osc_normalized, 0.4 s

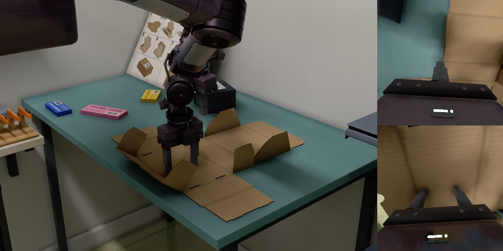R 400 -25 15, 0 0 -100, 100 0 0, 69. L 573 119 82, 14 0 -99, 0 -100 0, 0. Base. Camera -220 -1006 635, 50 77 -40, 83 -56 -2

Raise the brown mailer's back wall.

[0.006, 0.001, -0.015, 0.000, 0.000, 0.000, -0.26, -0.016, 0.001, -0.121, 0.007, -0.002, 0.035, 0.98, 0.000, 0.000, 0.000]
